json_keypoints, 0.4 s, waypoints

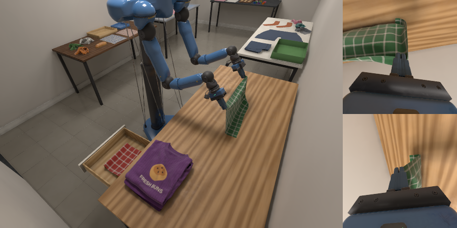R 650 -209 1048, 64 -6 -77, -77 -2 -64, 2. L 644 215 1051, 58 0 -81, 30 93 22, 2. Base. Camera 851 -1092 1798, -42 60 -68, 84 55 -4
{"right": {"points": [573.5, -201.1, 1140.7, 658.3, -208.6, 1055.4, 641.5, -209.2, 1041.5]}, "left": {"points": [573.7, 214.2, 1148.3, 646.9, 225.0, 1053.1, 640.2, 204.3, 1048.3]}, "base": [0.0, 0.0, 0.000]}

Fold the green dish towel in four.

{"right": {"points": [574.8, -201.2, 1140.8, 658.8, -208.7, 1054.9, 643.2, -209.2, 1042.0]}, "left": {"points": [575.7, 215.6, 1147.8, 648.6, 225.7, 1052.4, 642.3, 206.4, 1047.9]}, "base": [0.4, 0.0, 0.000]}
